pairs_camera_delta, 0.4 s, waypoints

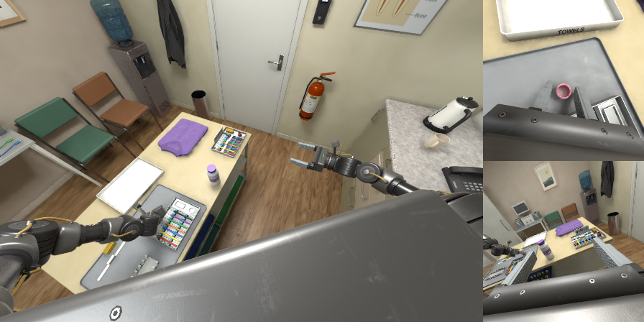R 252 -38 730, -87 -31 40, 50 -63 60, 110. L -453 263 844, -37 3 93, 80 -49 34, 41. Base. Camera 881, 0 -56 -83

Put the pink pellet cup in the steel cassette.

R: position x=+1 y=+1 z=+0 | L: position x=+0 y=+0 z=+0 rotation rx=+0.0 ry=+0.4 rz=-0.4 grip=-18 | base forward=+0 left=+0 turn_left=+0.0
